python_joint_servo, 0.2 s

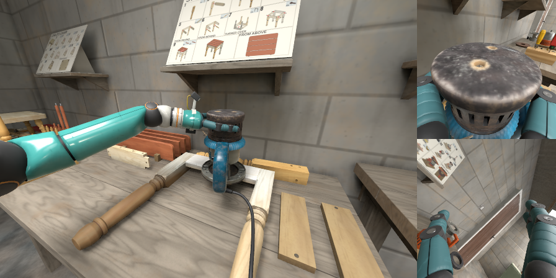R joints 7 32 38 127 23 -18 49, 464 -518 1157, 89 -20 41, -45 -47 76, 126, tips 0 -75 146, 12 74 147, -12 74 147. L joints 14 43 15 97 102 -42 32, 556 373 915, 82 -54 -17, -55 -84 2, 101, tips 0 59 146, 12 -59 146, -12 -60 147. Torso joints 453. Base. Head 46 19. Camera 173 68 1037, 66 68 -34, 72 -70 0
right.servo_j([0.117, 0.557, 0.668, 2.217, 0.407, -0.317, 0.863])
right.gripper.move(0.126)
right.move_thumb(0.000, -0.075, 0.146)
right.move_index(0.012, 0.074, 0.147)
right.move_middle(-0.012, 0.074, 0.147)
left.servo_j([0.238, 0.751, 0.266, 1.686, 1.789, -0.736, 0.566])
left.gripper.move(0.101)
left.move_thumb(0.000, 0.059, 0.146)
left.move_index(0.012, -0.059, 0.146)
left.move_middle(-0.012, -0.060, 0.147)
torso.move(0.453)
base.move(0.000, 0.000, 0.000)
head.move(0.800, 0.339)

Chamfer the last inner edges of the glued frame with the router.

right.servo_j([0.106, 0.556, 0.667, 2.214, 0.411, -0.307, 0.862])
left.servo_j([0.234, 0.790, 0.261, 1.718, 1.777, -0.722, 0.637])
left.gripper.move(0.086)
left.move_thumb(0.000, 0.026, 0.145)
left.move_index(0.012, -0.032, 0.148)
left.move_middle(-0.012, -0.033, 0.148)
torso.move(0.454)
